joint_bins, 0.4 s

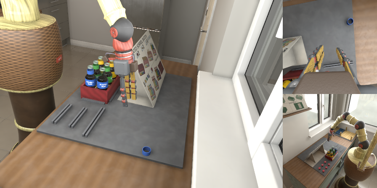R joints 27 33 37 73 6 28 -19, 635 -291 152, 15 -3 -99, -22 -98 -1, 48. Torso joints 408. Base. Camera 747 -1034 649, -7 84 -53, 99 14 9

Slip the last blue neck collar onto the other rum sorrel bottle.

140 178 107 78 128 145 126 94 128 128 128 128
